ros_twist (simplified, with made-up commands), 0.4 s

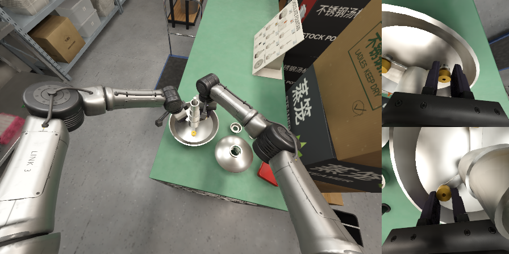R 599 -42 92, -19 -1 -98, -8 100 0, 24. L 573 75 92, 11 -15 -98, 83 56 0, 24. Base. Camera 221 4 716, 43 3 -90, 6 -100 0

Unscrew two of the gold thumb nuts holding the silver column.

right_twist: {linear: {x: -0.002, y: 0.000, z: 0.000}, angular: {x: 0.00, y: 0.00, z: -0.01}}
right_gripper: {position: 0.039}
left_twist: {linear: {x: 0.001, y: 0.000, z: 0.000}, angular: {x: 0.00, y: 0.00, z: 0.00}}
left_gripper: {position: 0.034}
cmd_vel: {linear: {x: 0.000, y: 0.000}, angular: {z: 0.000}}
